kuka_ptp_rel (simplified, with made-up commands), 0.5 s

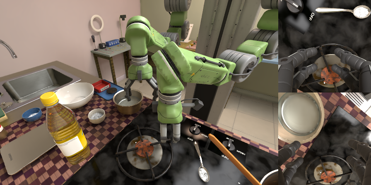R joints -11 -24 91 48 115 154 -2, 465 -120 121, -1 0 -100, -63 78 1, 92, tips 18 -54 147, 18 54 147, -18 54 147, -18 -54 147. L joints -18 7 55 50 114 153 -11, 529 57 79, -5 3 -100, 81 59 -2, 32, tips 18 26 147, 18 -22 147, -18 -22 147, -18 22 147. Torso joints 797. Base. Camera 797 192 444, -59 -58 -56, -68 74 -5

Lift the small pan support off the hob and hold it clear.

R: PTP_REL {A1 0.01, A2 -0.30, A3 1.38, A4 -1.24, A5 0.36, A6 -0.41, A7 0.34}
L: PTP_REL {A1 -1.14, A2 4.95, A3 -4.30, A4 -1.51, A5 1.04, A6 -1.03, A7 21.17}
L: GRIP(29.5)
L: SET_thumb({thumb_x 0.0, thumb_y -5.8, thumb_z 0.8})
L: SET_index({index_x 0.0, index_y -5.6, index_z 1.6})
L: SET_middle({middle_x 0.0, middle_y -5.6, middle_z 1.6})
L: SET_ring({ring_x 0.0, ring_y 5.6, ring_z 1.6})
SET_torso({t1 -2.8})
